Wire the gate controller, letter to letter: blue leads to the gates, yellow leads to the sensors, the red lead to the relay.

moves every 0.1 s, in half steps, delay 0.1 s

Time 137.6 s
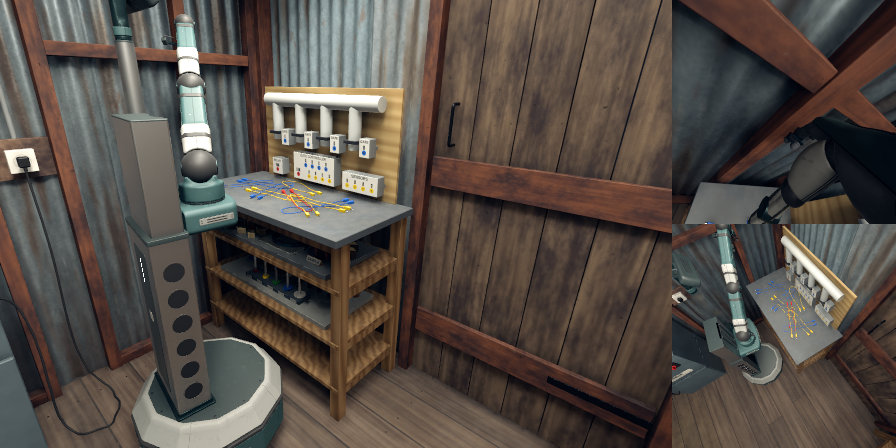C521 R335498688499600500469500595096t515488623i521606624m504606625e369505599

hold
R500498500e500498500
R500490500e500490500
R500480500e500480500
R500470500e500470500
R500462500e500462500
R500454500e499462506
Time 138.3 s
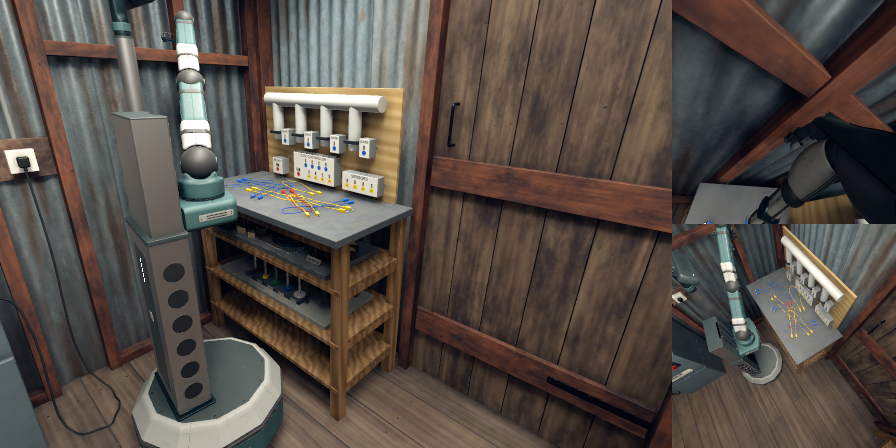C521 R335493688499600500469500595096t515488623i521606624m504606625e369499599

R500448500e496466511
R500442500e498464508
R500446500e500458502
R500448500e500454500
R500452502e500454500
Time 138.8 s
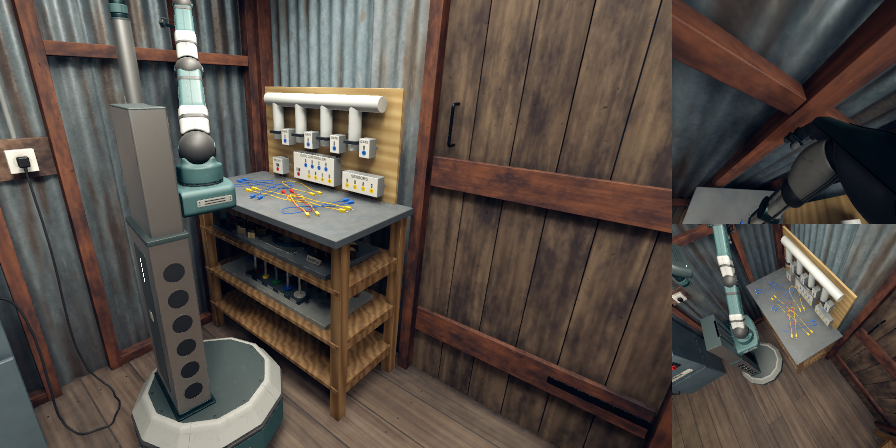C521 R335479688499600501470499595096t515488623i521606624m504606625e369488601

R500454502e500454498
R500450502e500454498
R500448500e500454498
R500450500e500454500
R500452502e500454500
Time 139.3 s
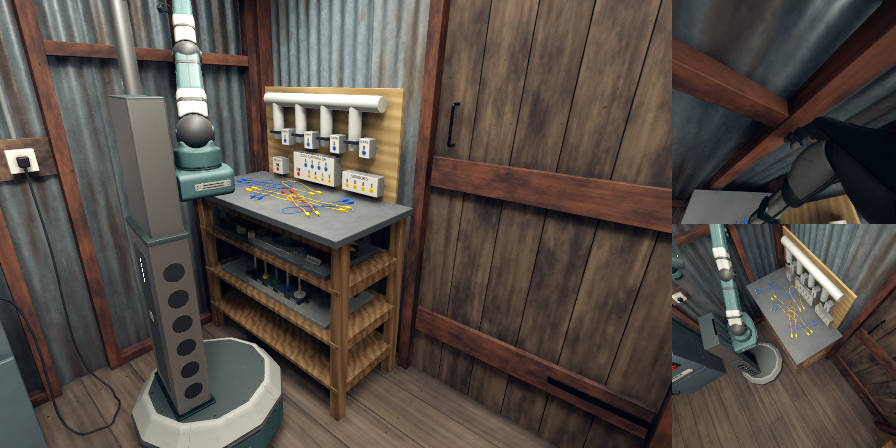C521 R335467688499600501470499595096t515488623i521606624m504606625e369476601

R500452502e500454500
R500452502e500454500
R500450502e500454498
R500452502e500454498
R500452502e500454500
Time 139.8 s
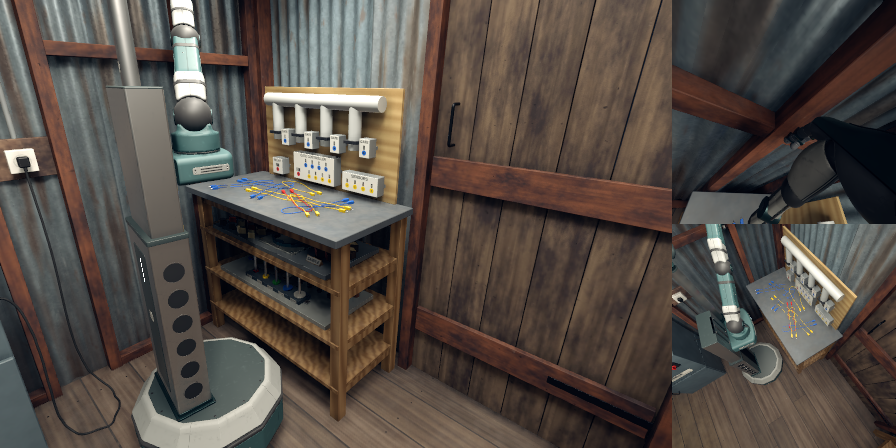C521 R335454688499600501470499595096t515488623i521606624m504606625e369463601

R500450500e500454500
R500452500e500454500
R500452502e500454498
R500452502e500454500
R500454502e500454498
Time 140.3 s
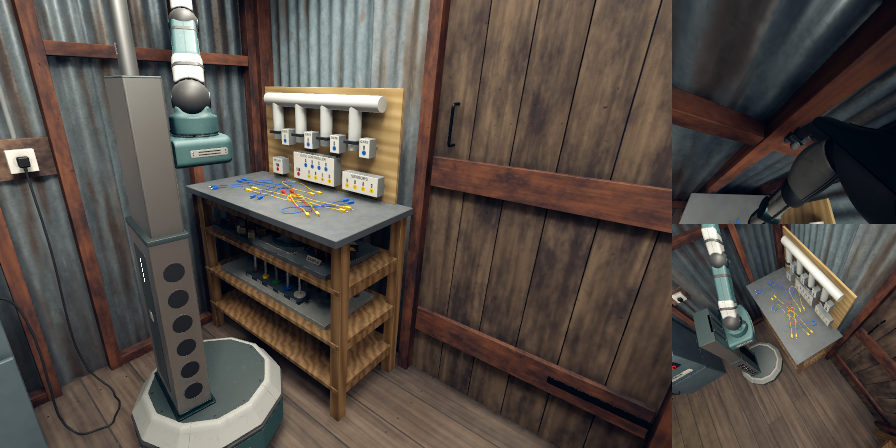C521 R335442688499600501470499595096t515488623i521606624m504606625e369451601

R500462500e504442489
R500474500e505452487
R502482498e504474493
Re500494500
hold
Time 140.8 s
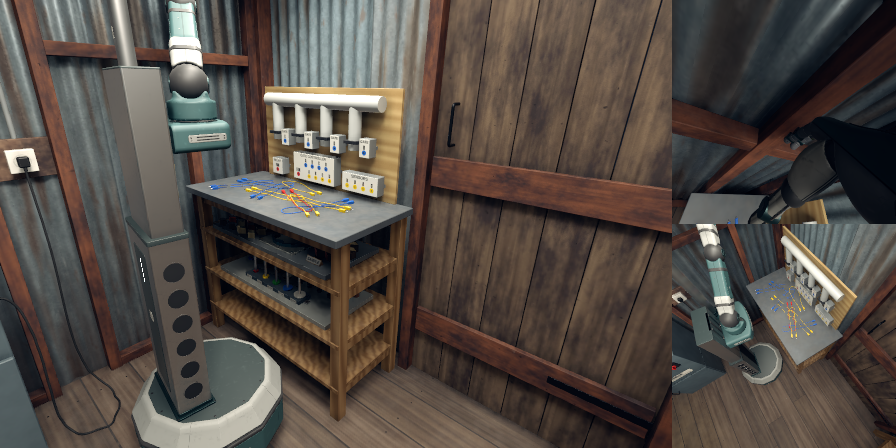C521 R335435688499600500469500595096t515488623i521606624m504606625e369441599

R500500500
hold
hold
R511510498500504502500
R521522496499508504500
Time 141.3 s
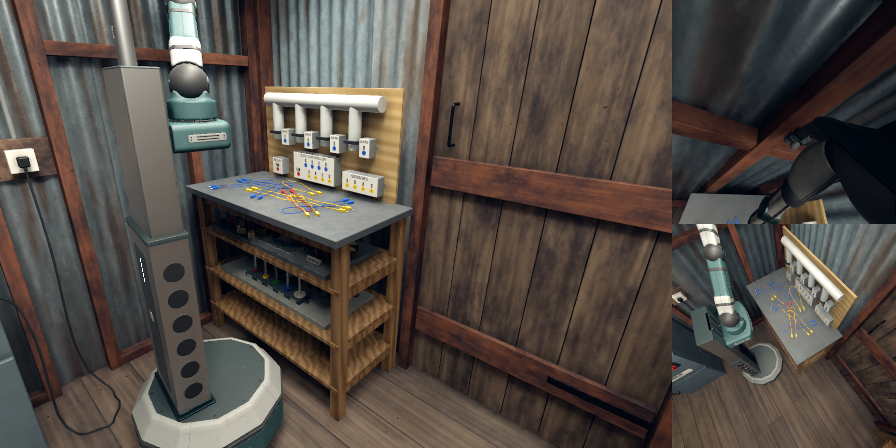C521 R335435689499600500470500595096t515488623i521606624m504606625e370439596

R541538488501516506500
R560556488500522510500
R574576487500528512500
R587592483500532512500
R599602477501536515500
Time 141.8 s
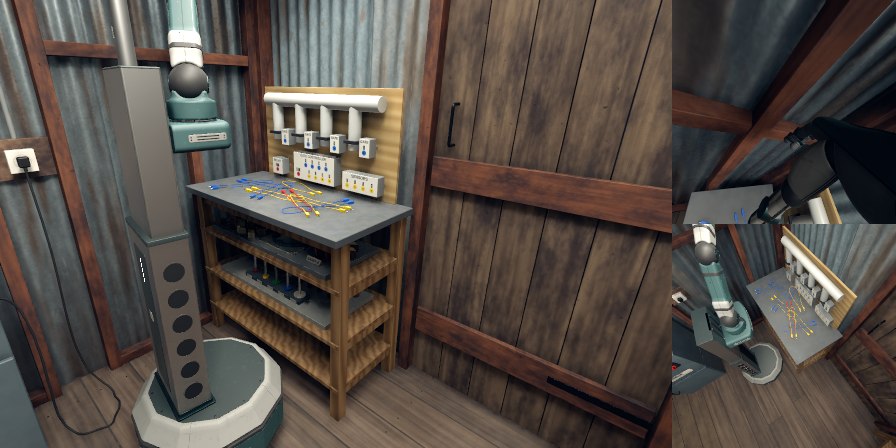C521 R349450686491600500488499599096t515488623i521606624m504606625e381423573

R604606472501538515500
R606606469499540514500
R606606469499540514500
R605604466501540515500
R606604460503540515500
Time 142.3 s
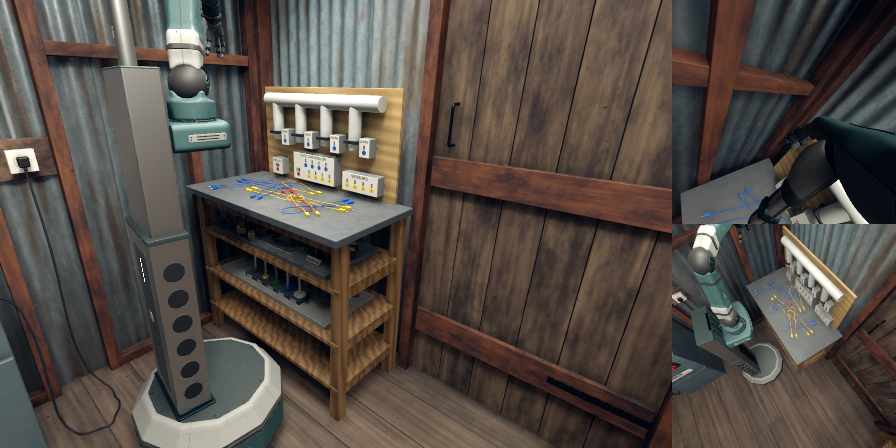C521 R374477679478597506524499597096t515488623i521606624m504606625e388418558

R605602456503538513500
R603602454502540513500
R604602452503540515500
R602602449503542513500
R601600443505542513500
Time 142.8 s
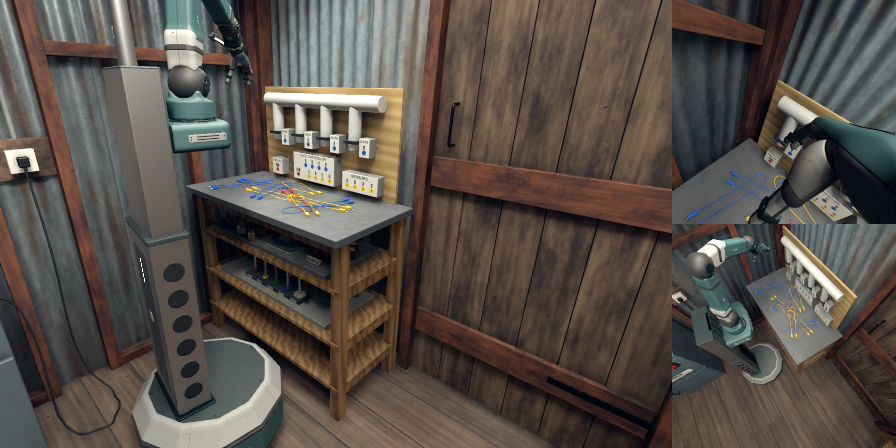C521 R399504668469593520557502582096t515488623i521606624m504606625e390418554

R600600441505542513500
R598600438505542513500
R599600434505544513500
R596598432508544512500
R594600427508544512500
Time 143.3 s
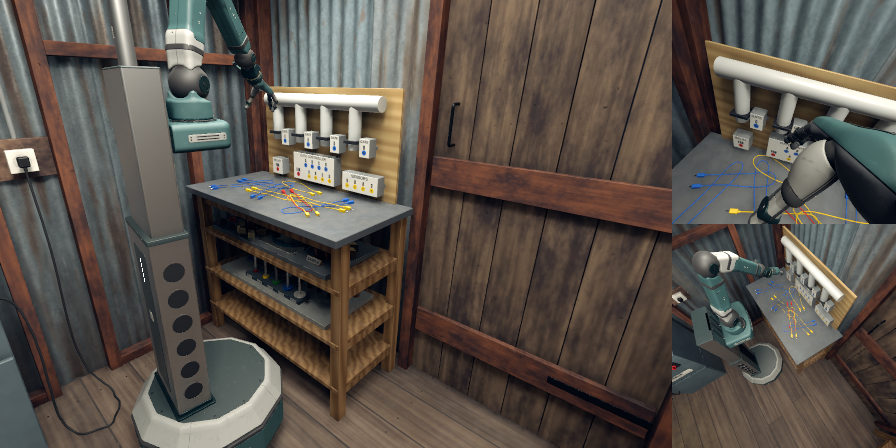C521 R424529654468587538584507554096t515488623i521606624m504606625e396419561

R593600425508546512500
R591600425510546512500
R591600423510548512500
R590598420510548512500
R586598418512548511500
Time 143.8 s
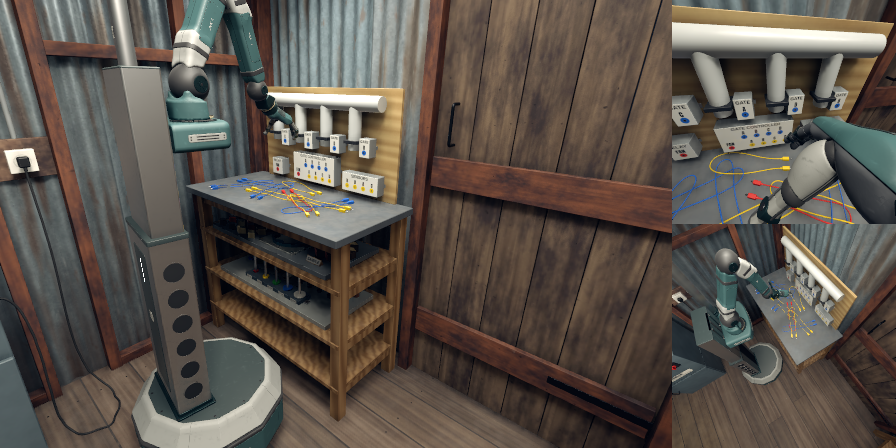C521 R446555635478579557597515517096t515488623i521606624m504606625e415429576

R581598412514550509500
R577596412514550509500
R572590415514546509500
R560576426513540507500
R544556446509528504500
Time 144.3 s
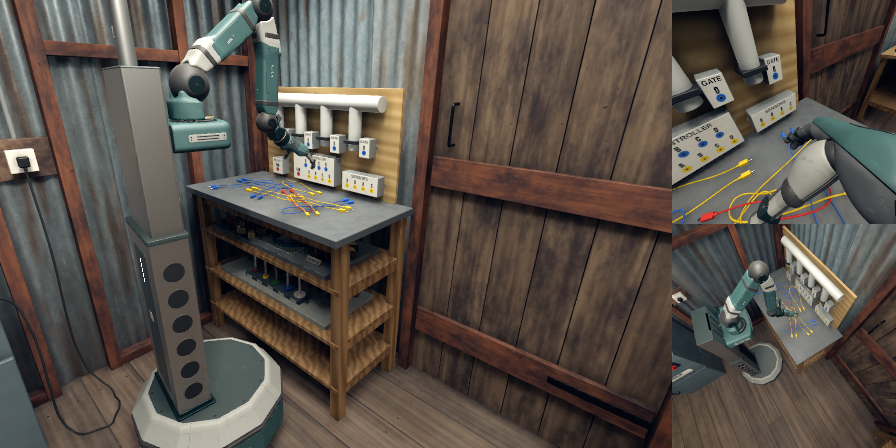C521 R466578615499569572594525478096t515488623i521606624m504606625e442450583

R527536467506516501500
R515516485502508500500
hold
hold
R500502498
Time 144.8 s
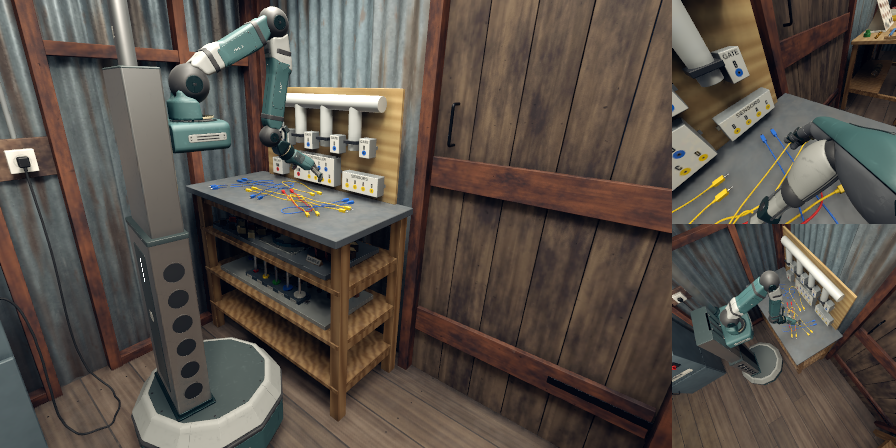C521 R471584610506566574591527469096t515488623i521606624m504606625e447456582

B500500502
B499500510
B498500524
B497500539
R498498502 B497500551
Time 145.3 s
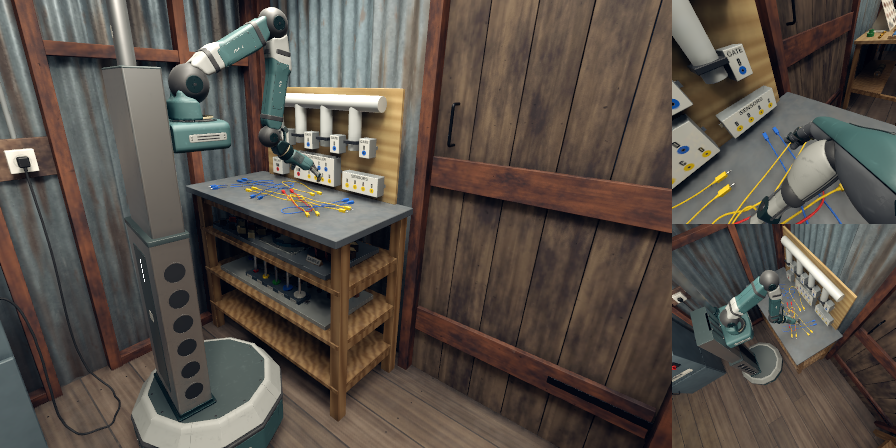C521 R467584613502567575592527473096t515488623i521606624m504606625e444456586

B496500561
B495500569
R498500500 B494500574
B494500577
B495500576
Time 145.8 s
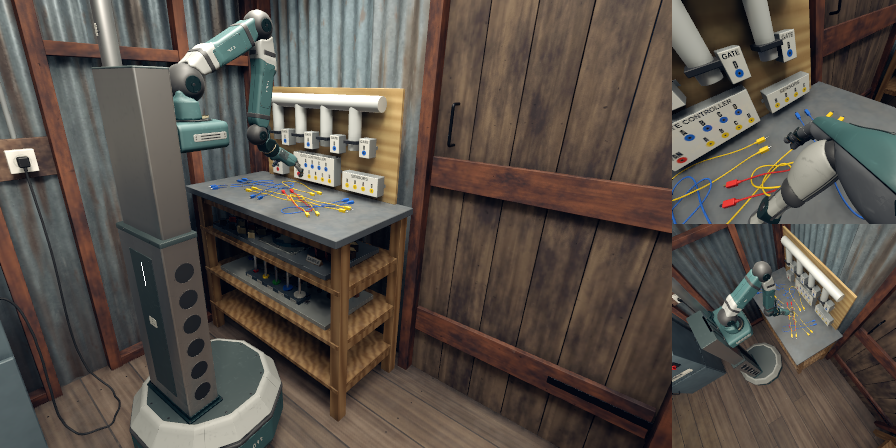C521 R443584631484567573596527496096t515488623i521606624m504606625e426456599

B495500573
B495500567
B496500559
B497500548
B497500535
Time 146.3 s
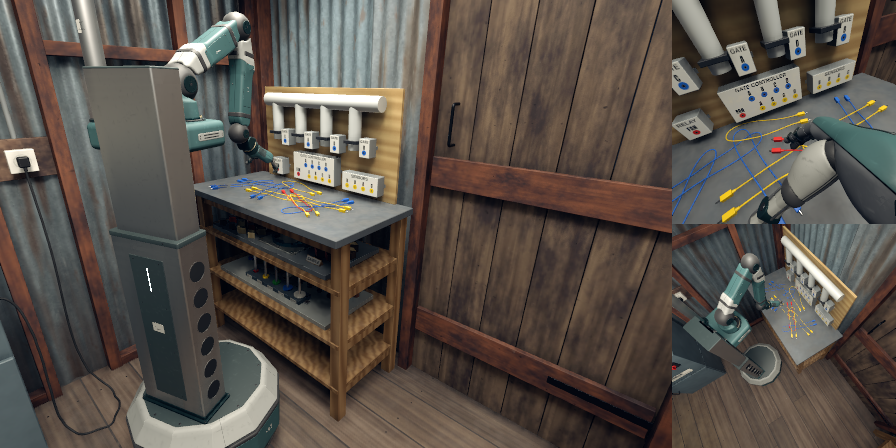C521 R415584643467567567594527519096t515488623i521606624m504606625e408456608

R502500500 B498500521
hold
R502500500
hold
hold
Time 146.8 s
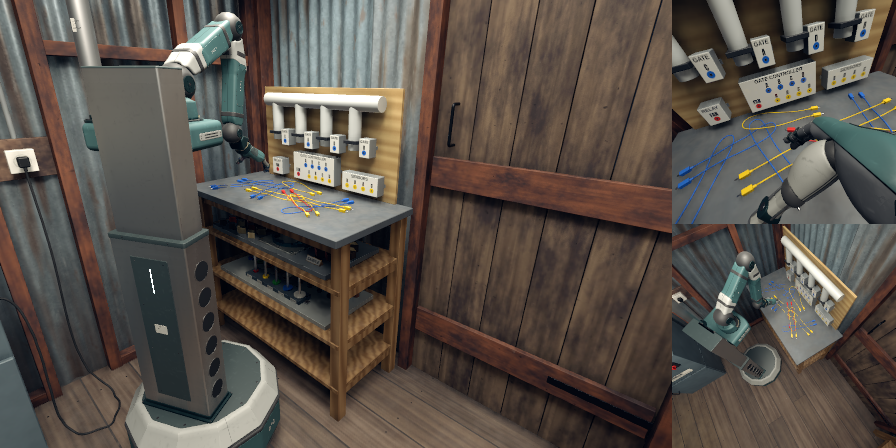C521 R409584644464567565593527524096t515488623i521606624m504606625e405456608

hold
hold
Ri499500500m500490500
Ri497500500m500466493
Ri495500500m501446471
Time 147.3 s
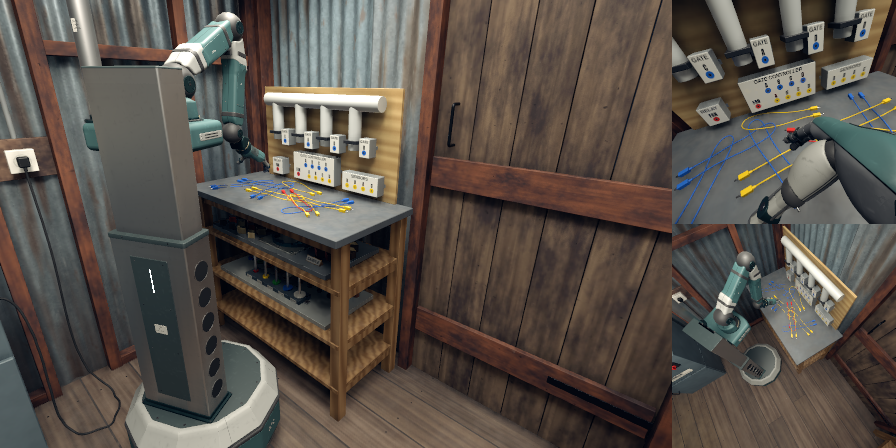C521 R410584644464567565593527524096t515488623i520606624m504591624e405456608

Ri495500500m502452457
Rm502475463
hold
Rm500497492
Rm500499494
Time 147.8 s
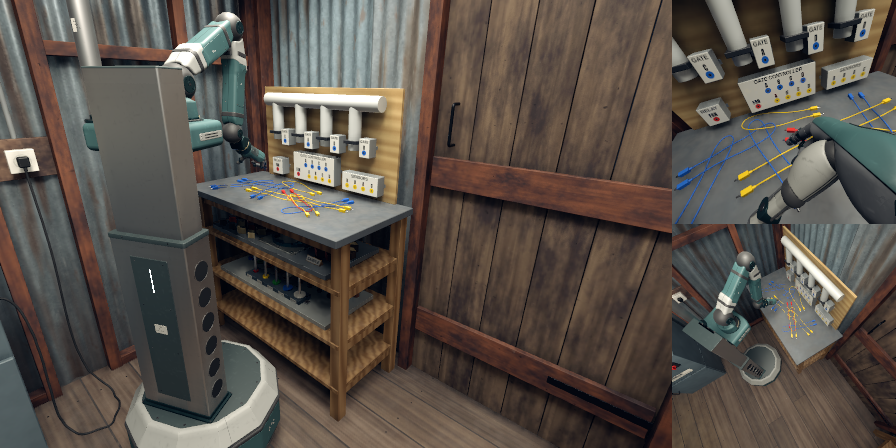C521 R410584644464567565593527524072t515488623i515605624m506544578e405456608

Rm500500496
hold
hold
R505506513500498498500t500511501i500484500
R514514533499496496500t500512501i500483498
R526522562497492493500t500513500i500485494
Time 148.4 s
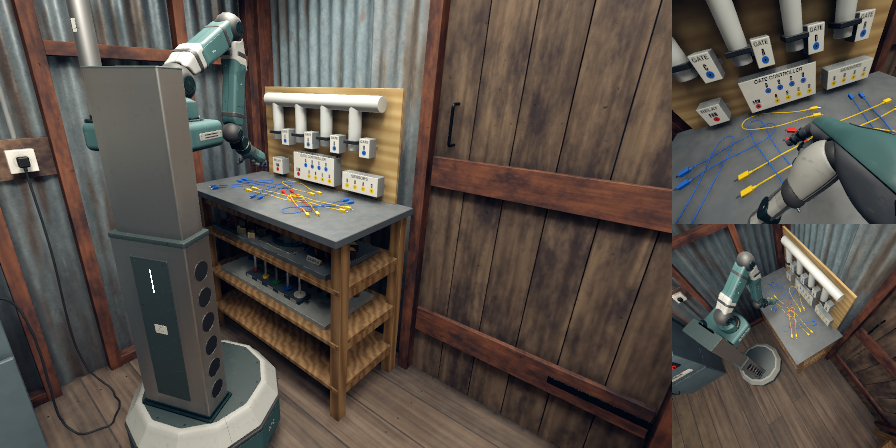C521 R410585646464567565593526525060t515494624i515595625m506544574e405457609

R535528587497488487500t500510496i501486484
R544530607493482482500t500511490i501488486
R547528618492478478500t500512484i501491491
R551526623493474474500t501510486i501491497
R551526623491474472500t501511492i502488500
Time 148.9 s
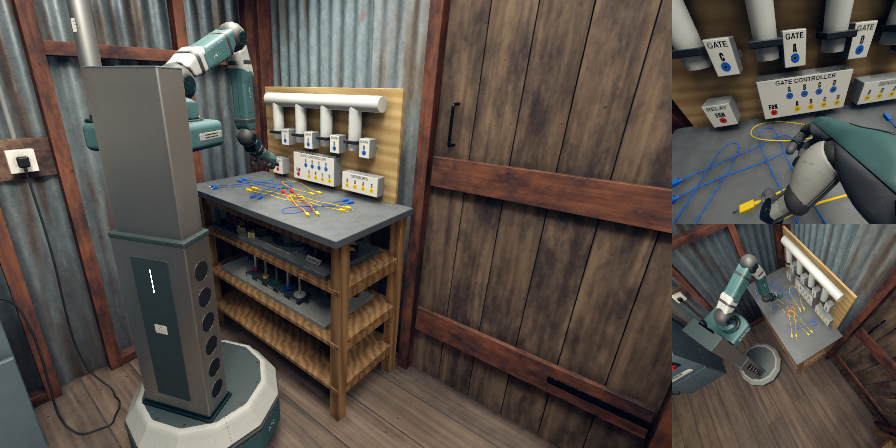C521 R420593672465575556591514538030t516514612i516574608m506544574e407466614

R549532618493476474500t501510497i501495500
R547544610494480478500t501512499i500495500
R542558596495486485500i500497500
R535562579498490489500
R526552554t500499500
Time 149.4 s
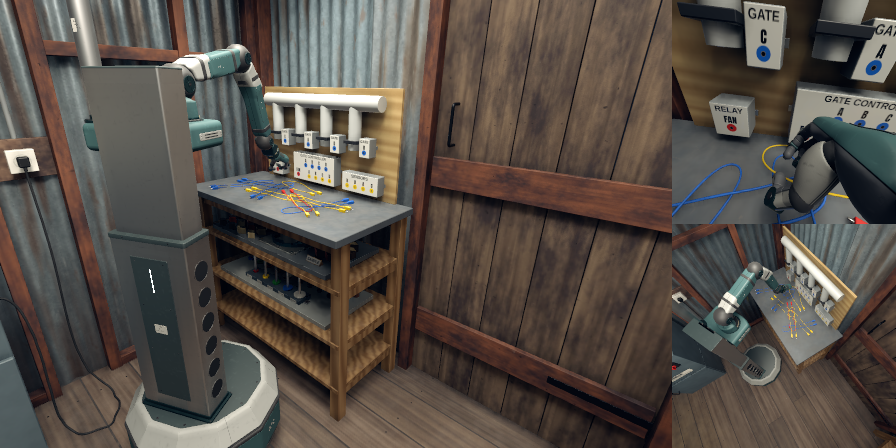C521 R431605700470584545584501554010t517529606i518564608m506543574e409487620

R518536534501498496500t501500500
R511518515t500498500i500498499
R505506503t500505498i501493497m500500498
Rt500502499i501497499m500500499
Rt500501501i500502501m500500501
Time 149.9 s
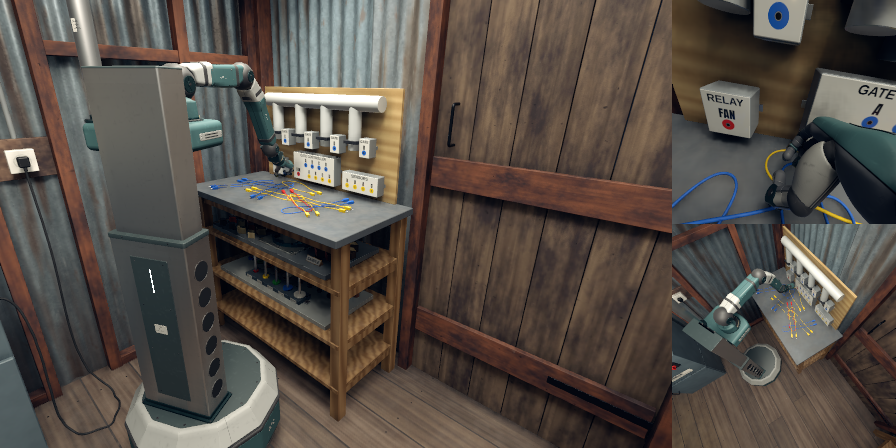C521 R434611707472585545583499555006t518531606i518560606m506543573e409495621

R500502500t500499501
R495510503m500500501
R491520506500498500500
R488526508
R489526506500498500500
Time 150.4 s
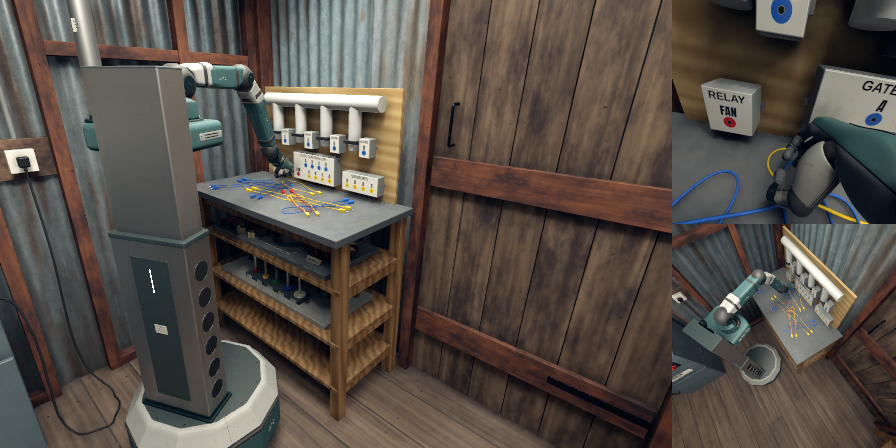C521 R433614708471585545583498556008t518531606i518563608m506543574e408498621

R493516503
hold
hold
R500500500
R500504500
R500508500
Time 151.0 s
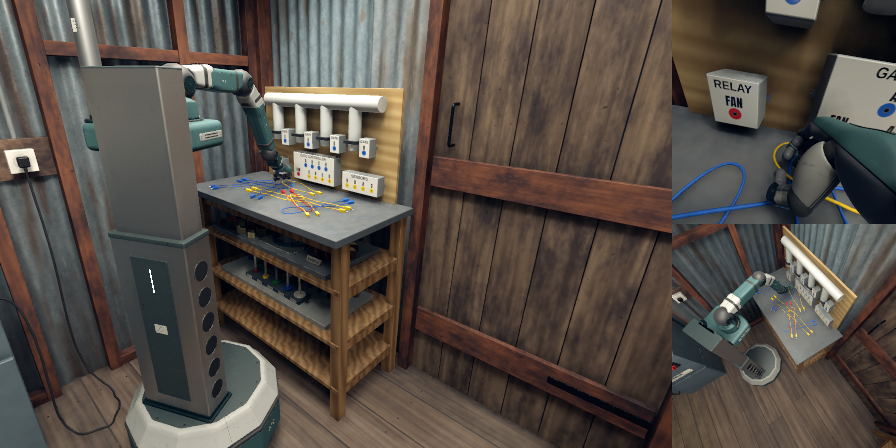C521 R432617708471585544582499557008t518531606i518563608m506543574e408501622

R500508500
R500508500
R500510500
R500510500
R500510500
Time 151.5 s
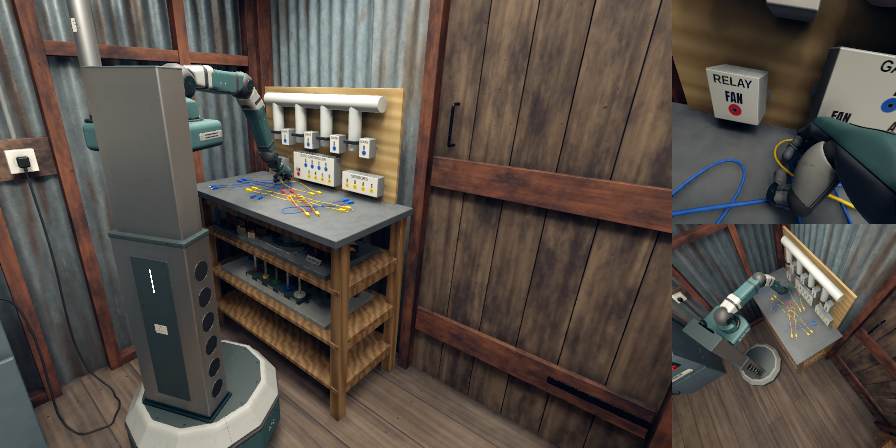C521 R432620708471585544582499557008t518531606i518563608m506543574e408503622

R500508500
R500508500
R500508500
R500510500
R500510500
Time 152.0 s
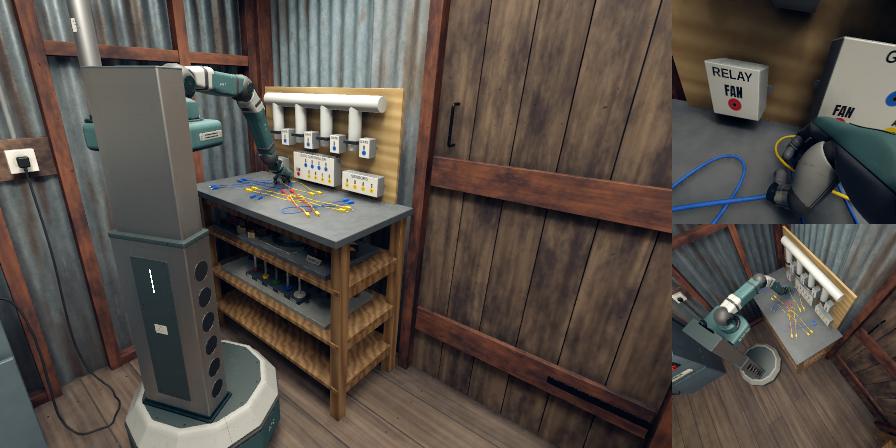C521 R432622709471585544582499557008t518531606i518563608m506543574e408506622

R500500500
hold
hold
hold
hold
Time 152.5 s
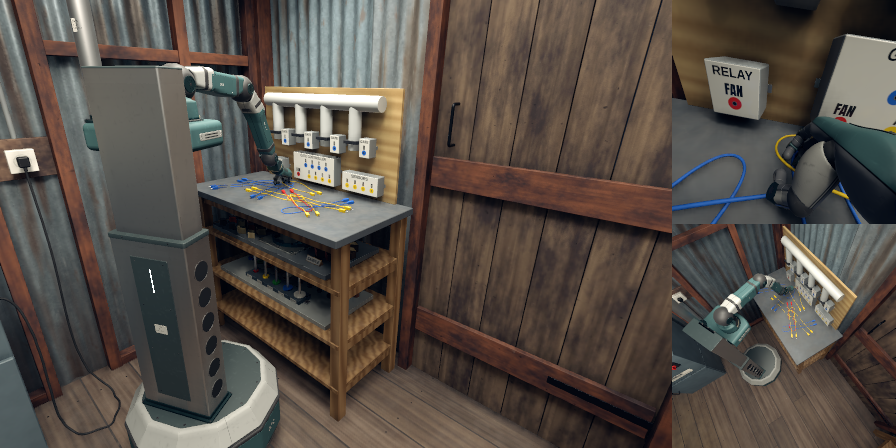C521 R431622709471585544582499557008t518531606i518563608m506543574e408506622

hold
Rt499500501
R500504498
R500508498
R500512498
R500500500
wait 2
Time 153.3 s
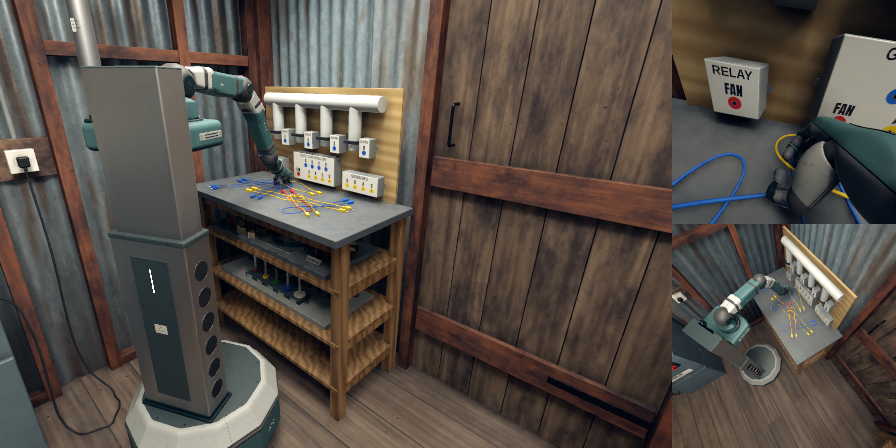C521 R431622709471585544582499557007t518531607i518563608m506543574e408505622

hold
hold
hold
R502500500t499504500i500495500
R503500505t500505500
R503500505502500498500i501495500
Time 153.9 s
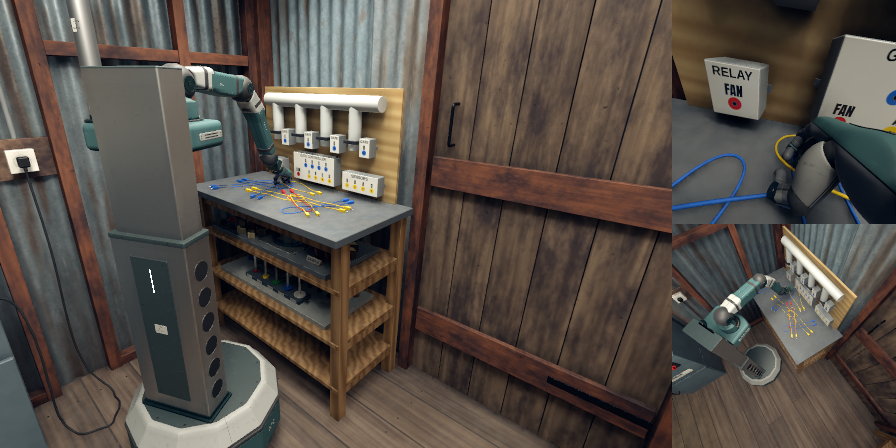C521 R432622709471585544582499557003t517534607i518560608m506543574e408506622

Ri501495500
Ri501495500
Rt500502499i500495499
Rt499497499i500495499
Rt500497500i501495499
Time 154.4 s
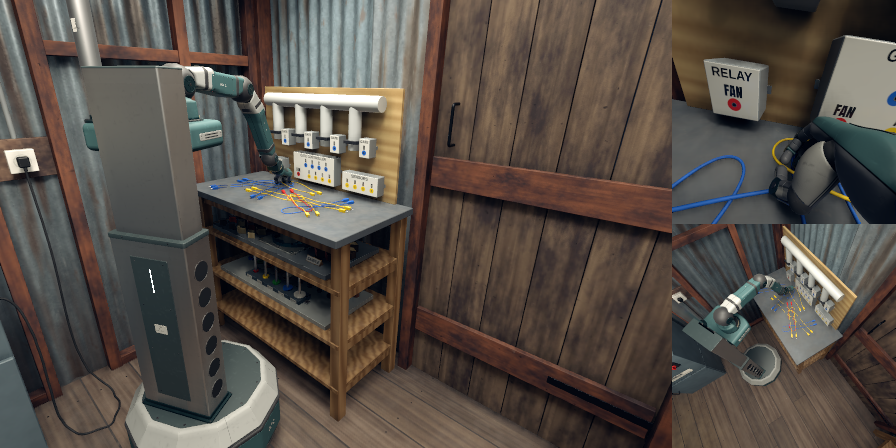C521 R432622709471584545582498557000t518535606i519553608m506543574e408506622

Ri501495499
Rt500499500i501496499
Rt500503499i500498499m500500499
Rt500504499m500500497
hold
Rt500503499i500498498m500500497
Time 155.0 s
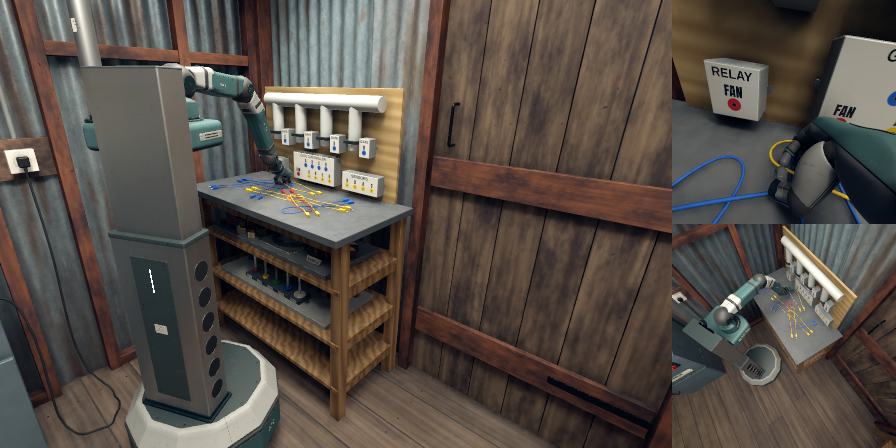C521 R432622709471584545582498557000t518535606i519550608m506543571e408506622

Rm500500497
hold
R500494500
R500488498m500500499
R499476496
R500464490
R502444482500502500500
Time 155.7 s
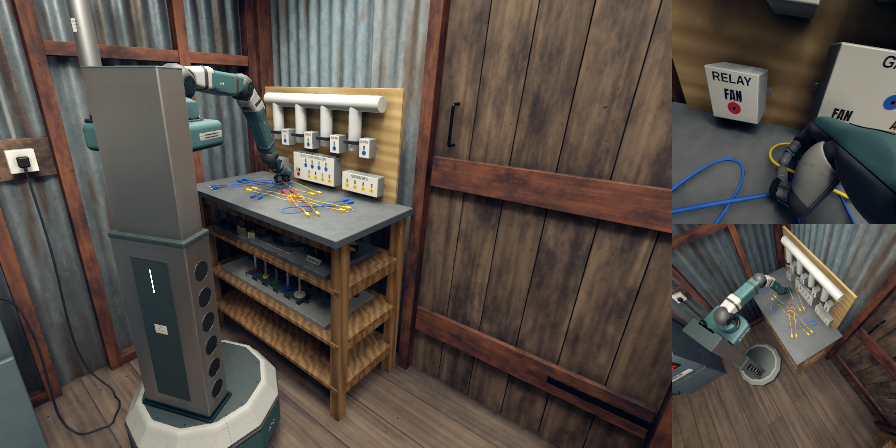C521 R432618708471584545582498557000t518535606i519550608m506543569e408501622

R506430473
R507420467500504500500
R510416463498504502500
R510412461498504502500
R510412461500504500500
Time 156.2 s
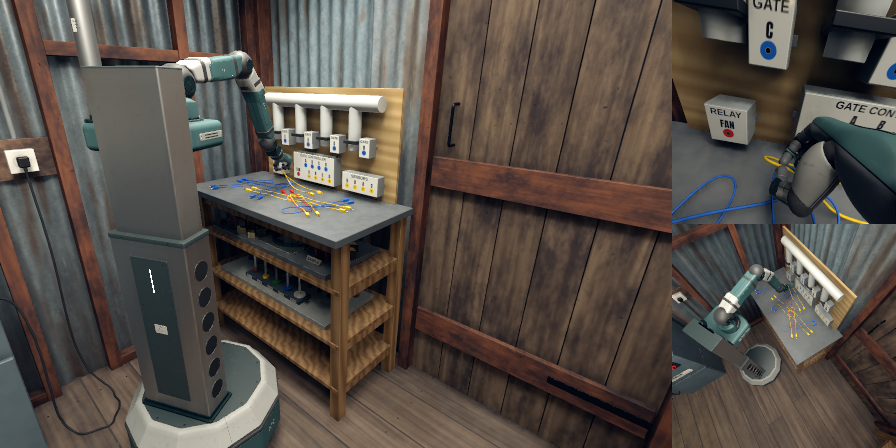C521 R434598700473584546584498554000t518535606i519550608m506543569e409477617

R510412461500504500500
R510412459498504500500
R510412459498504500500
R511414457500506500500
R511414455500506500500
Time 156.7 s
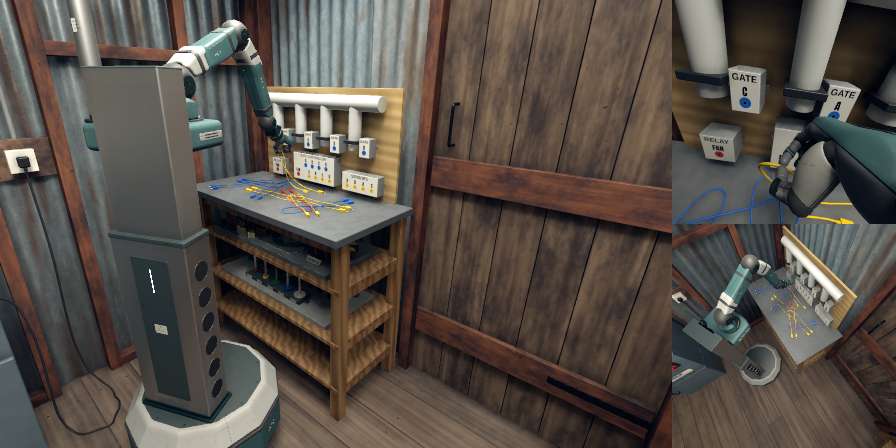C521 R437575689475585547586497551000t518535606i519550608m506543569e408455606

R509414455500506500500
R509414457498506502500
R511414457498506502500
R510416459500504500500
R510418463500504500500
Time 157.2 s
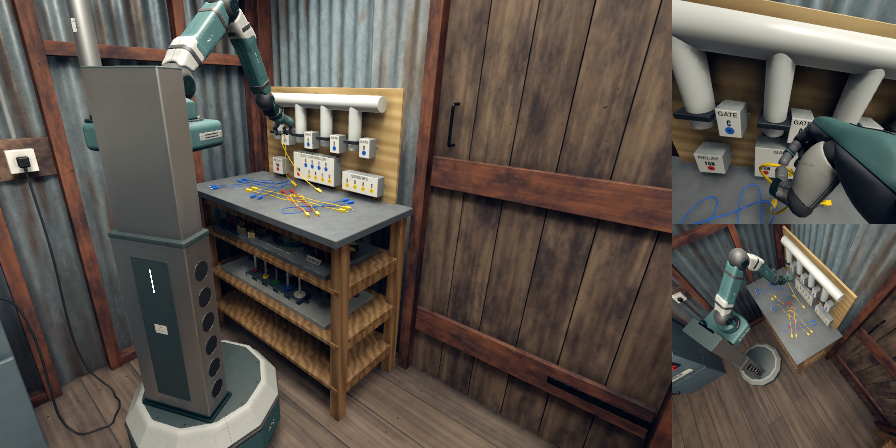C521 R440552678477584548589498546000t518535606i519550608m506543569e404437590

R508422473
R503428484498502500500
R502434492
R500438498
R502440500
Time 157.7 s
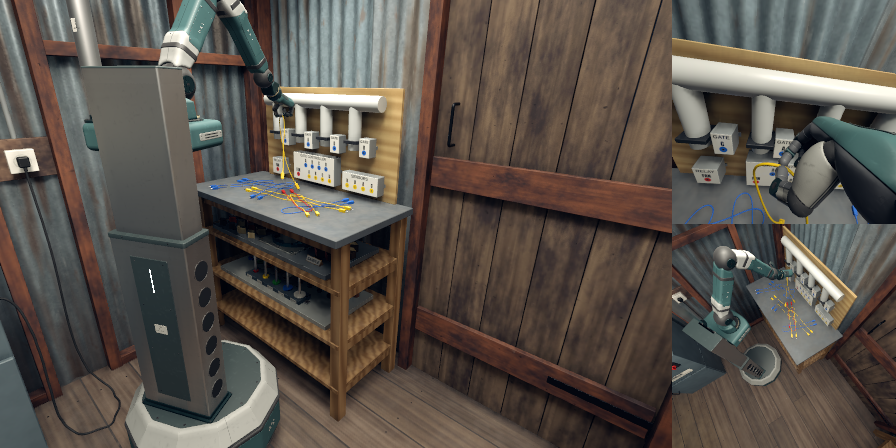C521 R442533672478585549590498544000t518535606i519550608m506543569e398427577

R500446502
R500460502
R500474502
R500488500
hold
